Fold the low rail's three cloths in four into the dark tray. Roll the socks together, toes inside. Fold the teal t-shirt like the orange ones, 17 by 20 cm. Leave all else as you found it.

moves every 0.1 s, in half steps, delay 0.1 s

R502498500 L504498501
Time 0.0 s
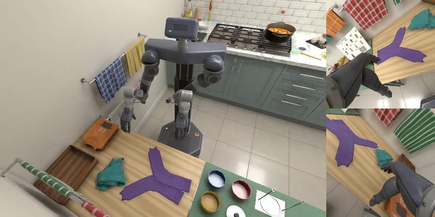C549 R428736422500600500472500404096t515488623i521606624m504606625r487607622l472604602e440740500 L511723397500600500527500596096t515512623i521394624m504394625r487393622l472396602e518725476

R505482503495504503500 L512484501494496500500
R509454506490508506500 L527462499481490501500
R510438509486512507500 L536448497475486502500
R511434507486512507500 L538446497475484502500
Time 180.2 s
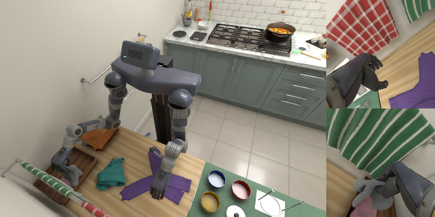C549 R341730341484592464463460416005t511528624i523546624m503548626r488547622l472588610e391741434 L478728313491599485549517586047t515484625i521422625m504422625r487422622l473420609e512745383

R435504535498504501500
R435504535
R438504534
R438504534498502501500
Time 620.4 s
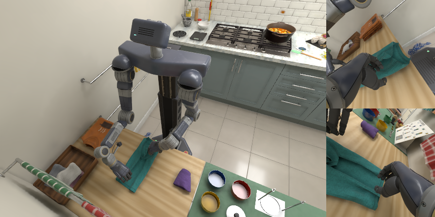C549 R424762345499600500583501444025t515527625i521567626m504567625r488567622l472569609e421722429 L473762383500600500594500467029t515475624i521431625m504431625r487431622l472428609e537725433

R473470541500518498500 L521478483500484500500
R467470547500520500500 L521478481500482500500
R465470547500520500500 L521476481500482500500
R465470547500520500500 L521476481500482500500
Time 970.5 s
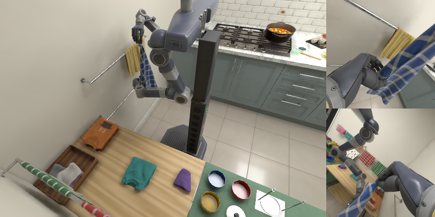C549 R450641534496582442493442419000t511543624i521547624m503551627r487547622l472549609e500670574 L443715517540543581590500456034t515477624i521429625m504429625r487429622l473426609e518684437

L498498500t500495500i500505500m500505500r500505500l500505500
L498500501t500496500i500505500m500505500r500505500l500505500
L498500501t500496500i500505500m500505500r500505500l500505500
Lt500496500i500505500m500505500r500506500l500505500
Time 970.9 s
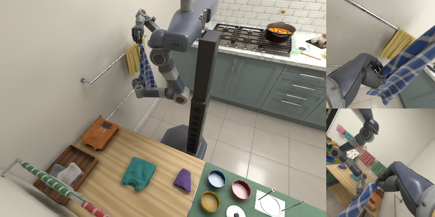C549 R450641534496582442493442419000t511543624i521547624m503551627r487547622l472549609e500670574 L442715517540543581590500456021t515471624i521436625m504436625r487435622l473433609e517684438

Lt500496500i500505500m500505500r500506500l500505500
Lt500496500i500505500m500505500r500506500l500505500
Lt500496500i500505500m500505500r500506500l500506500
Lt500496500i500505500m500505500r500506500l500506500
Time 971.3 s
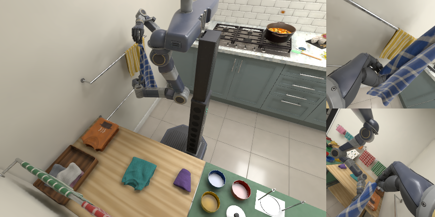C549 R450641534496582442493442419000t511543624i521547624m503551627r487547622l472549609e500670574 L442715517540543581590500456010t515466624i521442626m504442625r487443622l473439609e517684438

Lt500495500i500506500m500505500r500506500l500506500
Lt500495500i500506500m500505500r500506500l500506500
Lt500495500i500506499m500505500r500506500l500506500
Lt500494500i500507498m500506500l500505500
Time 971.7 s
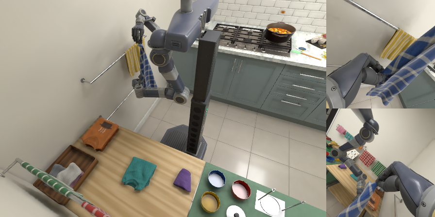C549 R450641534496582442493442419000t511543624i521547624m503551627r487547622l472549609e500670574 L442715517540543581590500456000t515463625i521447626m504448626r487450622l472447610e517684438

Lt500493499
Lt501486495i499508497m501505497
Lt502474490i498514494m501508495
Lt504466484i497519491m501510494
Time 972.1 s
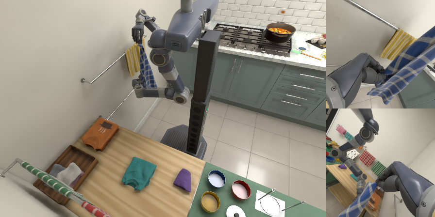C549 R450641534496582442493442419000t511543624i521547624m503551627r487547622l472549609e500670574 L442715517540543581590500456000t515463626i522449626m504450627r487453622l472451610e517684438

hold
hold
hold
hold
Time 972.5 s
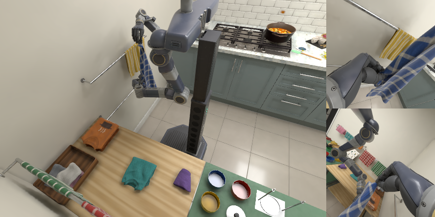C549 R450641534496582442493442419000t511543624i521547624m503551627r487547622l472549609e500670574 L442715517540543581590500456000t514461625i522448626m503450626r487453622l472451610e517684438

hold
hold
hold
hold
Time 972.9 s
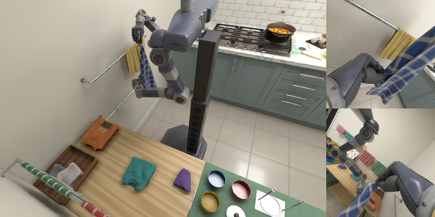C549 R450641534496582442493442419000t511543624i521547624m503551627r487547622l472549609e500670574 L442715517540543581590500456000t514461625i522448626m503450626r487453622l472451610e517684438

hold
hold
hold
hold
hold
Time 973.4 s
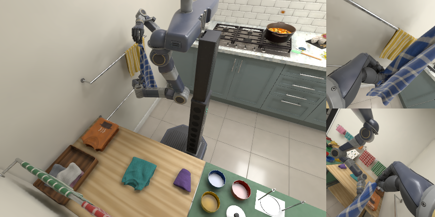C549 R450641534496582442493442419000t511543624i521547624m503551627r487547622l472549609e500670574 L442715517540543581590500456000t514461625i522448626m503450626r487453622l472451610e517684438

hold
hold
hold
hold
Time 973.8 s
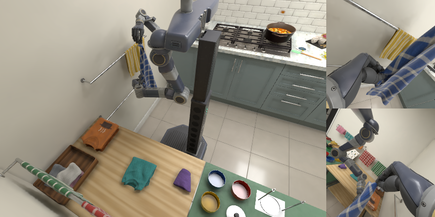C549 R450641534496582442493442419000t511543624i521547624m503551627r487547622l472549609e500670574 L442715517540543581590500456000t514461625i522448626m503450626r487453622l472451610e517684438

hold
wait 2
L498496491
L493494486
L490492483
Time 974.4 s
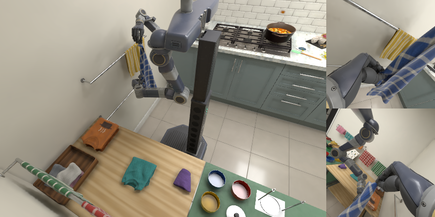C549 R450641534496582442493442419000t511543624i521547624m503551627r487547622l472549609e500670574 L441714516540543581590500456000t514461625i522448626m503450626r487454622l472451610e517684438

L492492482
L492492483
L492492483
L492492483
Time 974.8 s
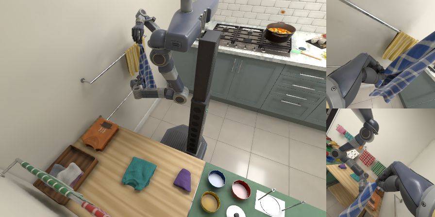C549 R450641534496582442493442419000t511543624i521547624m503551627r487547622l472549609e500670574 L439713513540543581590500456000t514461625i522448626m503450626r487454622l472451610e516685439

L492492483
L492494483
L492494483
L492492483
